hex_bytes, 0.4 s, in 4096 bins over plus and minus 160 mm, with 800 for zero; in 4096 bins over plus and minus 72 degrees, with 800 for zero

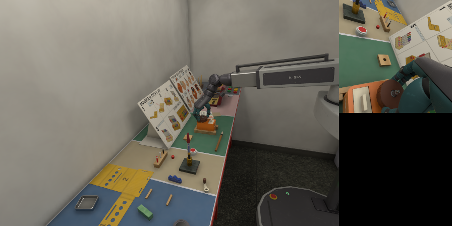R 155 526 998, 6 100 2, -94 6 -34, 49, tips 15 15 122, 24 78 123, 6 79 123, -8 28 66, -17 31 57. Base. Camera 1413, -4 43 90, 100 9 0

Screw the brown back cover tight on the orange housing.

7F97F180780384DD1BA31800800800800800800800800800800800800800800800800800800
